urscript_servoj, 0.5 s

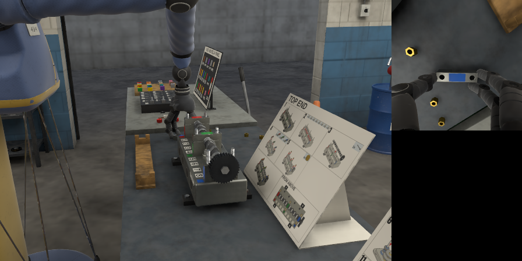R joints 95 11 -117 103 -63 -2 40, 663 70 27, 1 1 -100, -77 64 0, 77, tips 0 -54 177, 15 53 178, -15 38 177. Torso joints 746. Base. Camera 561 -1335 513, 10 94 -31, 99 -11 -2
servoj([1.6535, 0.1957, -2.0482, 1.7991, -1.0970, -0.0323, 0.7058])
rq_move(126)
set_thumb([0.000, -0.054, 0.177])
set_index([0.015, 0.053, 0.178])
set_middle([-0.015, 0.038, 0.177])
set_torso([0.746])
set_base([0.000, 0.000, 0.0000])

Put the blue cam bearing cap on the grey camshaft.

servoj([1.7564, 0.2237, -1.9858, 1.8677, -1.1571, 0.0552, 0.7476])
rq_move(158)
set_thumb([0.000, -0.042, 0.176])
set_index([0.015, 0.037, 0.177])
set_middle([-0.015, 0.034, 0.177])
set_torso([0.745])
